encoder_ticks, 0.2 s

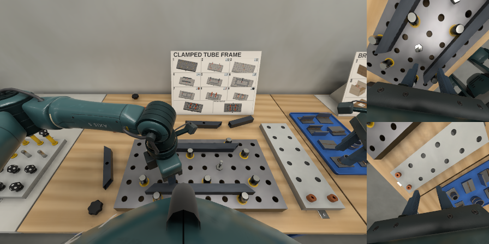R joints 79 94 -79 111 -89 90 -51, 339 -468 992, 0 1 -100, 93 -37 0, 42. L joints 81 26 -89 126 -99 92 35, 302 45 954, 1 -2 -100, -91 -42 0, 48. Torso joints 421. Base. Head 0 45. Camera 111 0 1351, 71 0 -71, 0 -100 0
2948,3122,1150,3317,1039,3069,1467,42,2970,2344,1037,3486,925,3091,2446,48,421,0,0,2048,2048,2560

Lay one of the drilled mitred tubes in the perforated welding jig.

2948,3122,1150,3317,1039,3070,1468,42,2961,2452,1052,3510,929,3095,2567,48,421,0,0,2048,2047,2560
